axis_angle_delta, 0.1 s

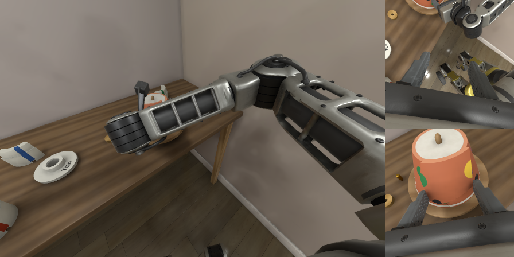R 474 54 146, 83 -6 -55, -1 -100 9, 73. L 256 223 402, 30 -44 -85, -66 -73 14, 63. Base. Head -10 44. Camera 121 -14 429, 71 -13 -69, -17 -98 0

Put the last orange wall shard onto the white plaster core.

right position: 0.7 1.6 -1.9; rotation: 0.36 -0.59 -0.72 7.6; gripper: 6.9
left position: 0.0 0.0 0.0
base: 0.0 0.0 0.0
head: 0.0 -0.1
